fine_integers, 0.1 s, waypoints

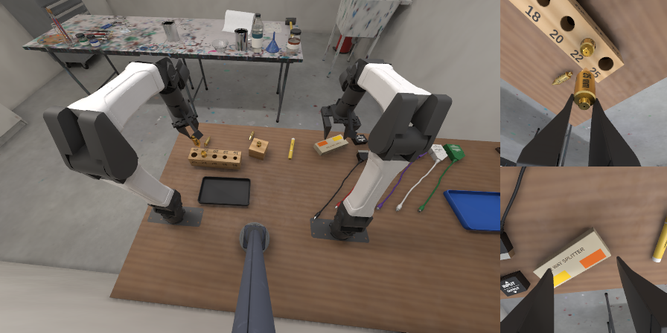R 395 -296 922, 3 -1 -100, -7 100 -1, 75. L 321 260 959, 19 4 -98, -54 84 -7, 24. Camera -91 6 1431, 53 5 -85, 9 -100 0
39546,-29611,92165,-1063,31112,-208,7500,32131,25979,95906,-8458,28179,-202,2412

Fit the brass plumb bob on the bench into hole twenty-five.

39546,-29598,92163,-1068,31113,-207,7500,30694,27633,94674,-8469,28003,606,1920
